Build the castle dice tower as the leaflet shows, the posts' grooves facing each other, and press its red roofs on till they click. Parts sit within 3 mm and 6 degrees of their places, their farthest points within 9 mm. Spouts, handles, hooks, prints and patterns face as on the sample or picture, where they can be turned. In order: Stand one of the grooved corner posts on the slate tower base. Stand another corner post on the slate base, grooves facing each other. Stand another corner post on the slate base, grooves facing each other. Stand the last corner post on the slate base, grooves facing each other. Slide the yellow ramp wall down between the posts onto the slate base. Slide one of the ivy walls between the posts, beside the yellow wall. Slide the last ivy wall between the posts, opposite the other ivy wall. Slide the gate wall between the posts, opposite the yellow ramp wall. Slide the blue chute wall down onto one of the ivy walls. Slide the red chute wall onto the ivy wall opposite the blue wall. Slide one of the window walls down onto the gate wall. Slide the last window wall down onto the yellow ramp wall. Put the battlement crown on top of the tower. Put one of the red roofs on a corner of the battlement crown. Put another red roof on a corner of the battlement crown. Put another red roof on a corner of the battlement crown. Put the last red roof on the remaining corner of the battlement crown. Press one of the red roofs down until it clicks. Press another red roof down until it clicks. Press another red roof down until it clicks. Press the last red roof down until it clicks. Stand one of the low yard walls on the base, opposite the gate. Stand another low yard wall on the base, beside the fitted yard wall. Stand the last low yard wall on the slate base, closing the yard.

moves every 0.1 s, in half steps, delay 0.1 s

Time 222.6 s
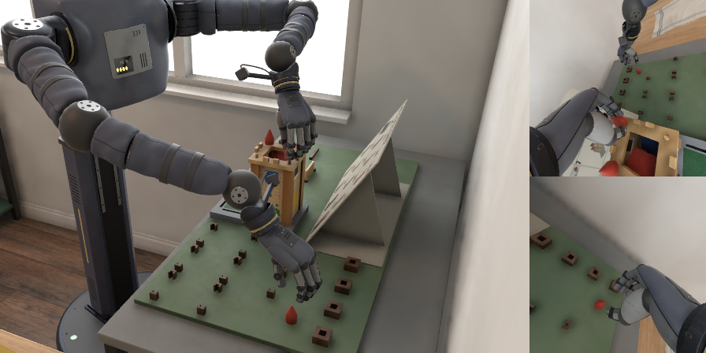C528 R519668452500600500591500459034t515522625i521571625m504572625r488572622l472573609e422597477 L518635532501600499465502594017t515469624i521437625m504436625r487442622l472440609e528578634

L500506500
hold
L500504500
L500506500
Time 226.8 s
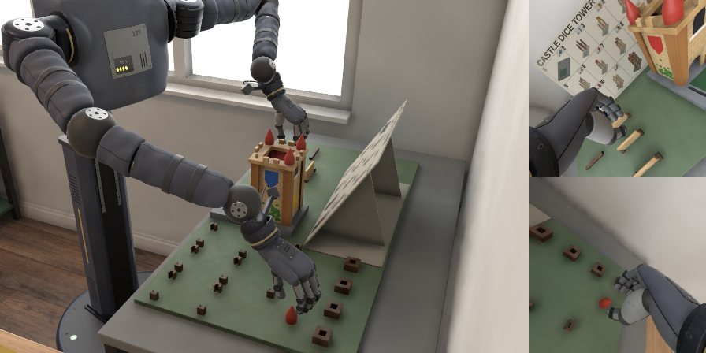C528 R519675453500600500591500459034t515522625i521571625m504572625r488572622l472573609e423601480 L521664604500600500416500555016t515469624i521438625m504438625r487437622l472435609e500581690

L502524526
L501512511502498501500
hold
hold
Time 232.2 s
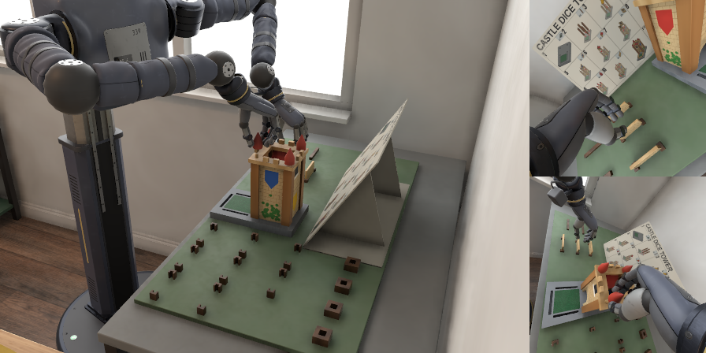C528 R499632540501600500584500554018t515532625i521564625m504564625r488559622l473561609e420577473 L521668607500600500415499552016t515469625i521438625m504438625r487437622l472435609e499580691

hold
hold
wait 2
R498508499
R496516499502500501500
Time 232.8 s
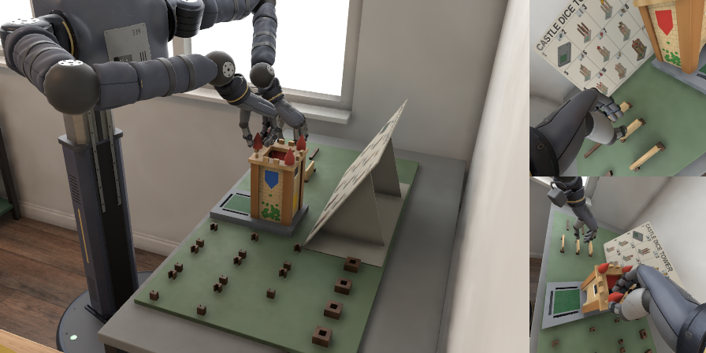C528 R499632540501600500584500554018t515532625i521564625m504564625r488559622l473561609e420577473 L521668607500600500415500552016t515469625i521438625m504438625r487437622l472435609e499580691

R496516499
R498512499
R498508499
R500506500
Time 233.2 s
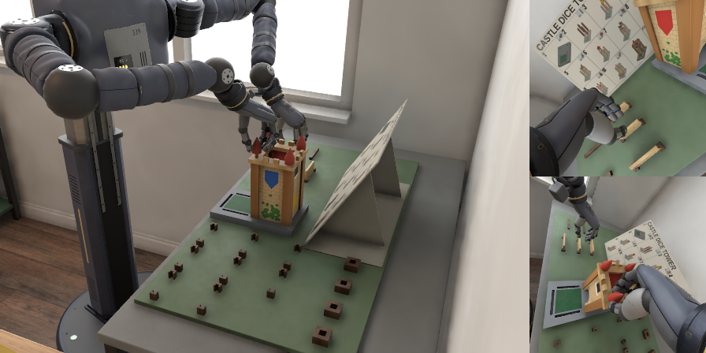C528 R498635540500600501584500554018t515532625i521564625m504564625r488559622l473561609e419579473 L521668607500600500415499552016t515469625i521438625m504438625r487437622l472435609e499580691

R500504500
R500504500
R498506499
R498506499
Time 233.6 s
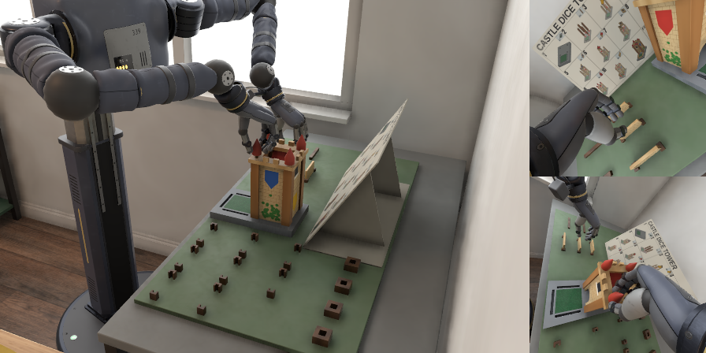C528 R498636540500600501584500554018t515532625i521564625m504564625r488559622l473561609e419580473 L521668607500600500415500552016t515469625i521438625m504438625r487437622l472435609e499580691

R500508500
R500510500
hold
hold
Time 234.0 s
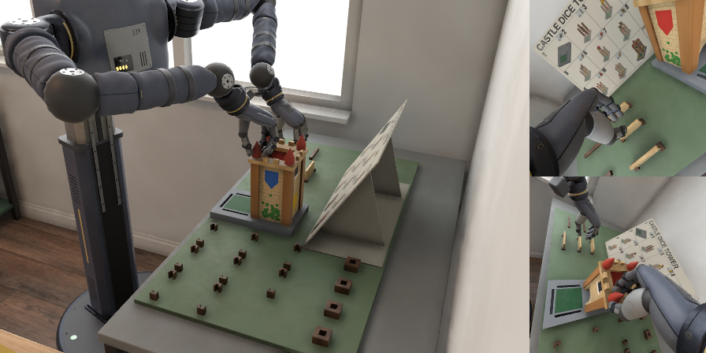C528 R499637540501600500584499554018t515532625i521564625m504564625r488558621l473561609e419581473 L521667607500600500415500552016t515469625i521438625m504438625r487437622l472435609e499580691

hold
Rt500502500i500498500m500499500
Rt499500500i500499500m500499500
Rt500499500i500502500m500502500r500502500l500502500
Rt500498500i500503500m500503500r500503500l500503500
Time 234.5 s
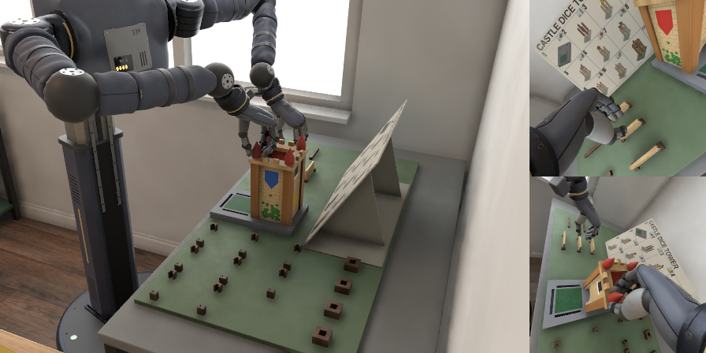C528 R499637540501600500584499554019t515531625i521565626m504565625r488559621l473561610e419581473 L521668607500600500415500552016t515469625i521438625m504438625r487437622l472435609e499580691

Rt500496500i500505500m500504500r500505500l500505500
Rt500492500i500506500m500506500r500512501l501509500
R500502500i500503500m500503500r500513501l500509500
Rm500502500r500513501l500507500
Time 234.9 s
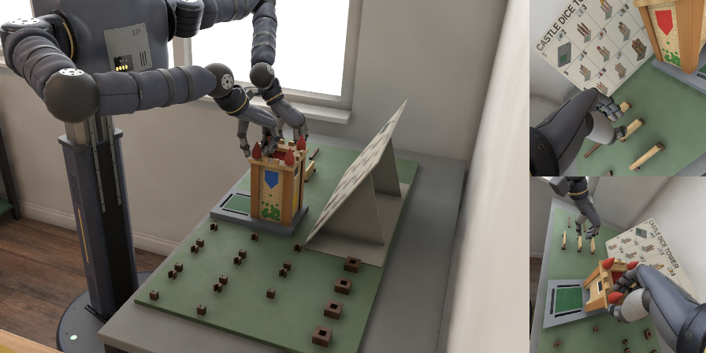C528 R498638540500600500584500554033t515523625i521571626m504571625r488571621l473571610e419581473 L521668607500600500415500552016t515469625i521438625m504438625r487437622l472435609e499580691

Rr500504500
Rr500499500
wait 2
R500486500
R500470500
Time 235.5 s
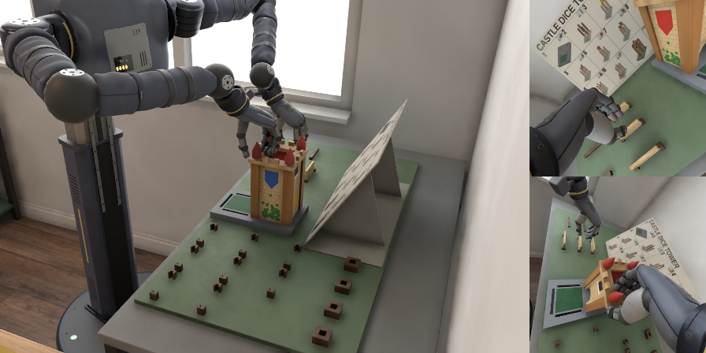C528 R498638540500600501584500554034t515522625i521571626m504571625r488571621l473573610e419580473 L521667607500600500415500552016t515469625i521438625m504438625r487437622l472435609e499580691

R500454500
R500446500
R498454499
R498470499
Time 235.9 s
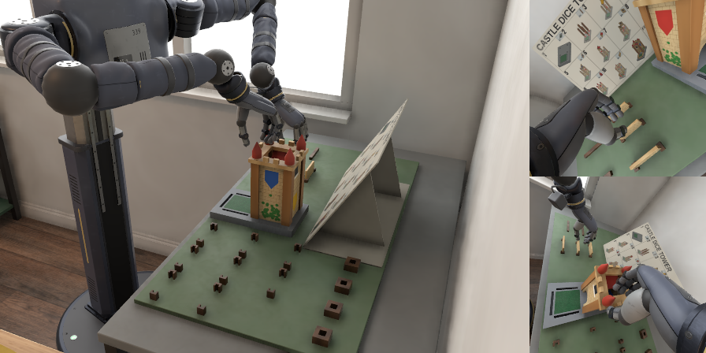C528 R498628540500600501584499554034t515522625i521571626m504571625r488571621l473573610e419575473 L521668607500600500415500552016t515469625i521438625m504438625r487437622l472435609e499580691

R500486500
R500496500
hold
hold
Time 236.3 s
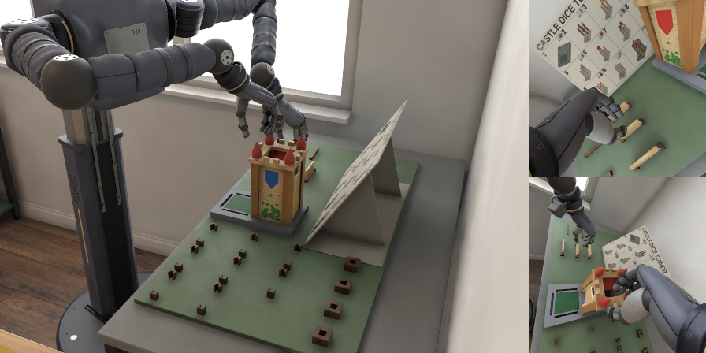C528 R498625540500600501584500554034t515522625i521571626m504571625r488571621l473573610e419574473 L521668607500600500415499552016t515469625i521438625m504438625r487437622l472435609e499580691

Rt500501500i500501500
Rt515507500i500510501m500505501r500501500
Rt540526492i502535497m500527504r499513502l498504499
Rt550545477i504559482m500548499r497539499l495515498
Rt535558461i505556474m501562485r496556488l490533489
Rt501559456i503531481m501548479r496555476l491537483
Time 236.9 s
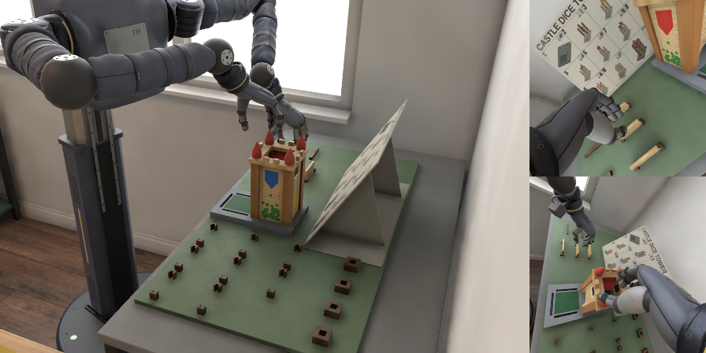C528 R498625540500600501584500554044t569565604i525629611m504621625r485610621l467591607e419574473 L521668607500600500415500552016t515469625i521438625m504438625r487437622l472435609e499580691

Rt492536470i501511490m501527483r498533478l494528483
Rt486517487i500503496m500511491r499514487l498514489
Rt492504500i500503496m500508492r500505494l498507493
R500502500501498498500t495502501i501504495m500506494l499505495 L502498501
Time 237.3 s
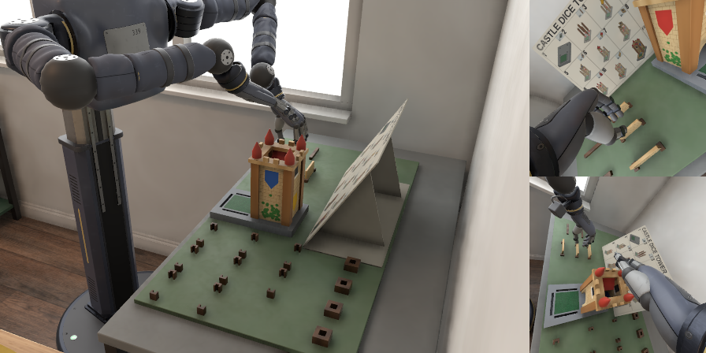C528 R498625540500600501584500554027t558603574i526640600m504650606r483644599l461619589e419574473 L521668607500600500415499552016t515469625i521438625m504438625r487437622l472435609e499580691

R501510503504496493500r500501499 L506494506500498500500
R504520506509496486500t499501499e483524488 L514490515500494500500
R508532509514494477500e479544488 L526482528500492500500
R508540513518492472500e471558486 L534476537500490500500
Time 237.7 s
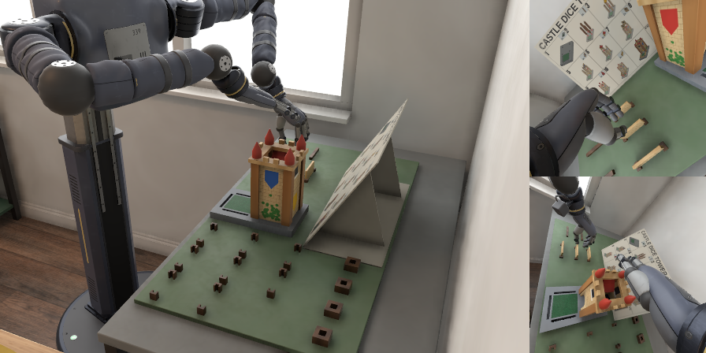C528 R500628541508600506582490556030t556604575i527643597m504654602r483645598l460623586e416580471 L524666610499600500413499550016t515469625i521438625m504438625r487437622l472435609e496578694

R508542513521490471500 L535474540500490500500
R508542513521490471500 L534476535500490500500
R511542512520490473500 L527482526500492500500
R511544512522490474500 L516490516
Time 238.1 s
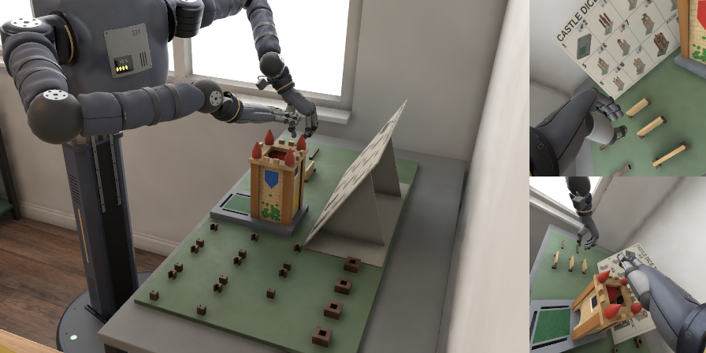C528 R502637545528593522573464558030t556604574i527643597m504654602r483645598l460623586e410595469 L531661618500600500410499543016t515469625i521438625m504438625r487437622l472435609e489575698

R509538510520492477500 L506496506500498500500
R508532509517494481500 L501500503
R508530507515496482500
R505532504509496486500
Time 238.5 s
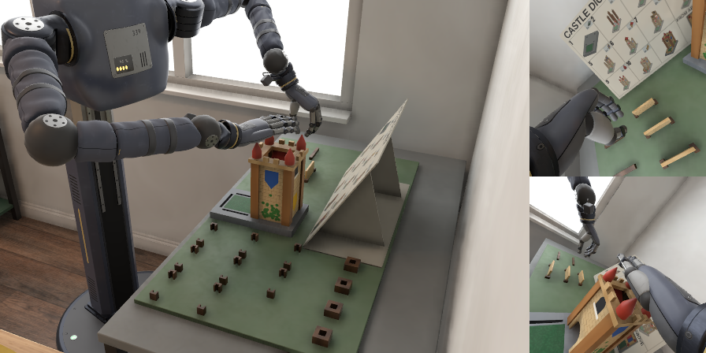C528 R505645548541583537563445555030t556604574i527643597m504654602r483645598l460623586e406608472 L533660619499600500409499542016t515469625i521438625m504438625r487437622l472435609e489575699

R501530503504498493500
R499522502
R499516502501500498500
R497518501
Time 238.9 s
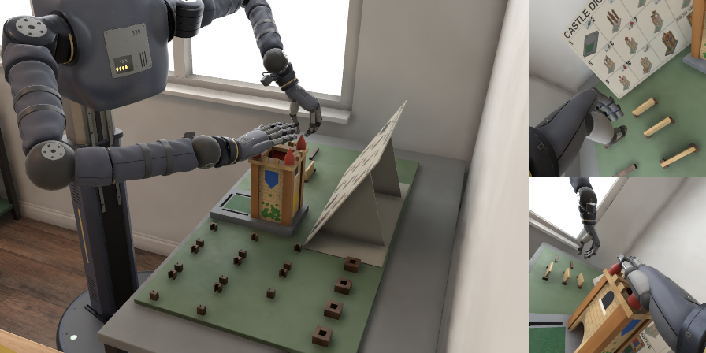C528 R506650548545580541559440554030t556604574i527643597m504654602r483645598l460623586e403618476 L533660619499600500409499542016t515469625i521438625m504438625r487437622l472435609e489575699

R498524499
R498530499
R497532501
R497532501
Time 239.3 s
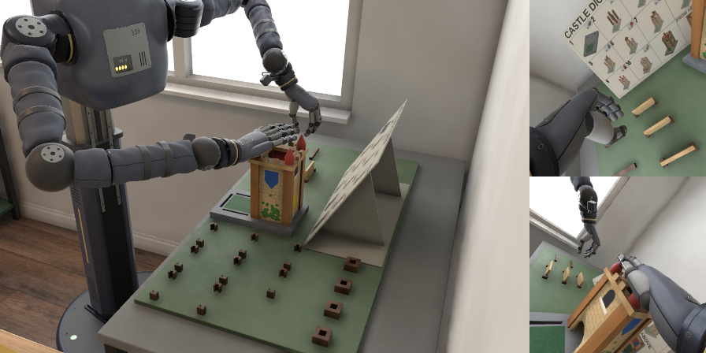C528 R506650548545580540559440554030t556604574i527643597m504654602r483645598l460623586e403618476 L532660620500600500409500542016t515469625i521438625m504438625r487437622l472435609e489575699

hold
hold
hold
hold
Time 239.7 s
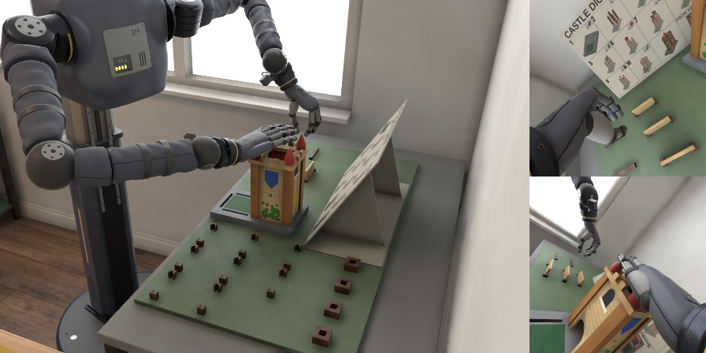C528 R506650548545581539559441555030t556604574i527643597m504654602r483645598l460623586e404617475 L532660620500600500409500542016t515469625i521438625m504438625r487437622l472435609e489575699

hold
L508502494
hold
hold
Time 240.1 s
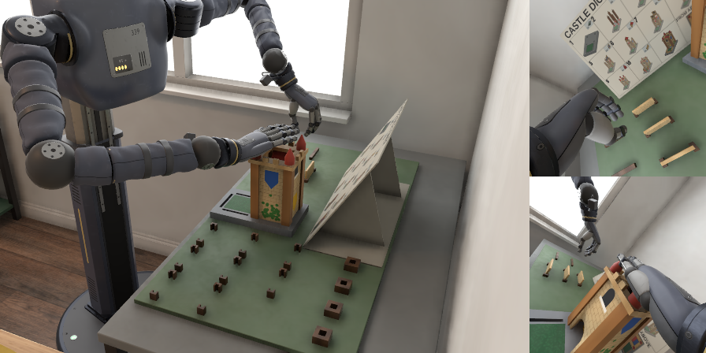C528 R506650548545581539559441555030t556604574i527643597m504654602r483645598l460623586e404617475 L533660619500600500409500542016t515469625i521438625m504438625r487437622l472435609e489575698

hold
R497520503
R497508503
R498494506 L503500497
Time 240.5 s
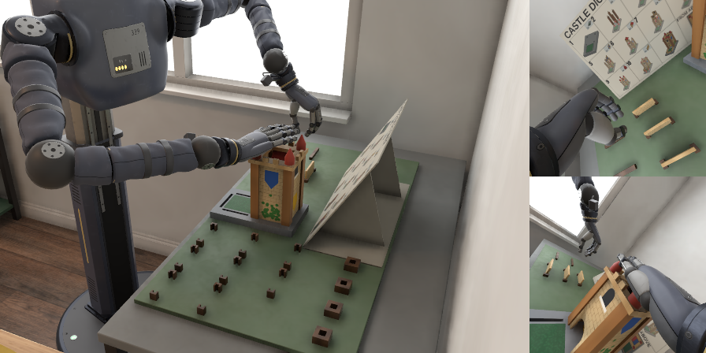C528 R505650548544581539559441555030t556604574i527643597m504654602r483645598l460623586e404616475 L533660619500600500409500542016t515469625i521438625m504438625r487437622l472435609e489575698

R499480508
R504480514502504501500
R506488519499506502500
R503494522499504502500
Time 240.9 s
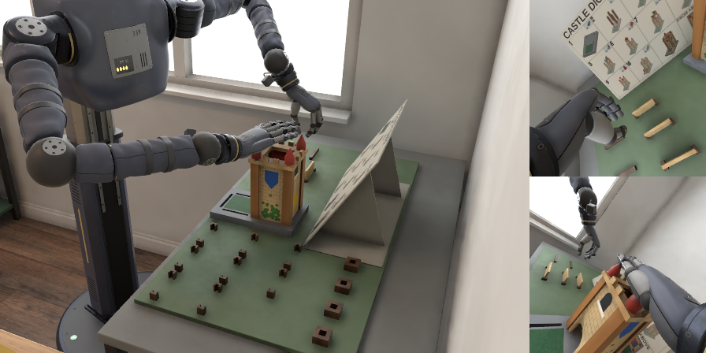C528 R506647550544581538561442553030t556604574i527643597m504654602r483645598l460623586e408608473 L533660619499600500409499542016t515469625i521438625m504438625r487437622l472435609e489575699

R504496520497504503500e518482502
R508494520497506503500e514498507
R508496520497508503500e508522513
R509496518497508503500e502540520
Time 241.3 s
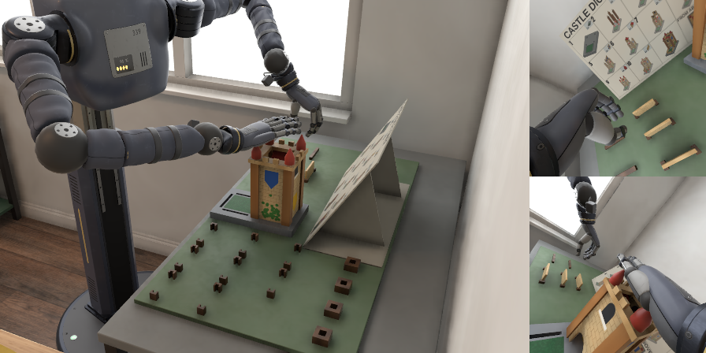C528 R508647555544583535565444552030t556604574i527643597m504654602r483645598l460623586e411608475 L533660619499600500409499542016t515469625i521438625m504438625r487437622l472435609e489575698

R514500532496512507500e505566540
R522508552492518512500e522586567 Le497506501
R523514550492518510500
R515520530496512507500
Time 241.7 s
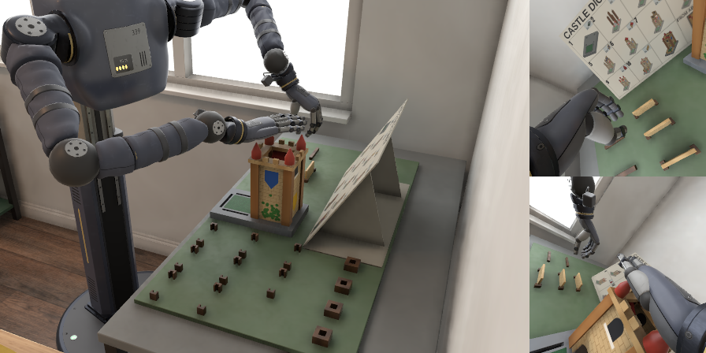C528 R511648563541587527573451547030t556604574i527643597m504654602r483645598l460623586e415623486 L533660619499600500409499542016t515469625i521438625m504438625r487437622l472435609e489576699

R504522512497506503500
R499520502
R498518499
R498520499
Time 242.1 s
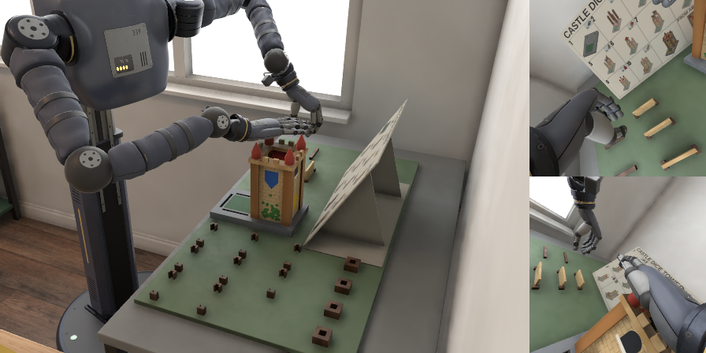C528 R512651565541588524576453545030t556604574i527643597m504654602r483645598l460623586e415626489 L533660619499600500409499542016t515469625i521438625m504438625r487437622l472435609e489576699

R500526500
R500532500
R499532497
hold
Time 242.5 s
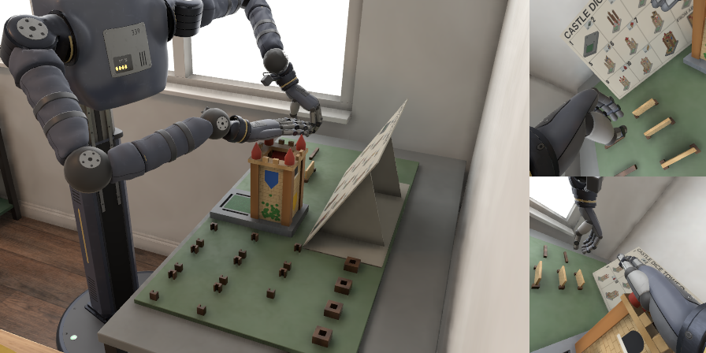C528 R512652566541588523576453545030t556604574i527643597m504654602r483645598l460623586e415627490 L533660619500600500409500542016t515469625i521438625m504438625r487437622l472435609e489576699

hold
hold
R501520498
R499506497
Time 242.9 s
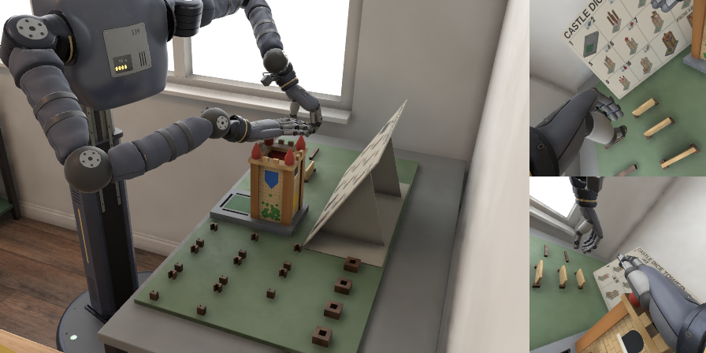C528 R512652565540589523576454546030t556604574i527643597m504654602r483645598l460623586e415626489 L533660619499600500409499542016t515469625i521438625m504438625r487437622l472435609e489576699

R501490498
R504474493503502497500
R513464468503510497500
R525466441503520499500
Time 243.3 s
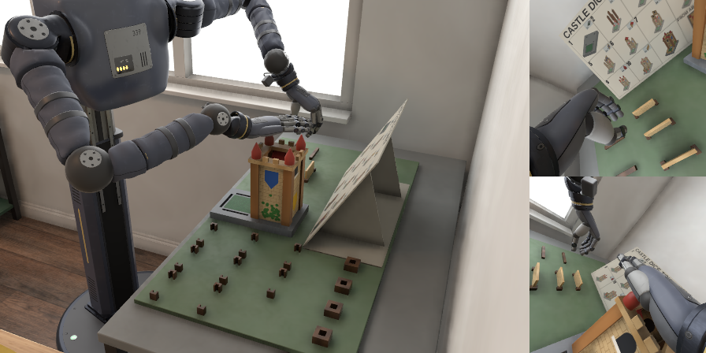C528 R514647562541588522578453542030t556604574i527643597m504654602r483645598l460623586e415625488 L533660619499600500409499542016t515469625i521438625m504438625r487437622l472435609e489576699

R534480419501528498500
R539498410500532500500
R538510414500530500500e492506499
R534516425500526500500
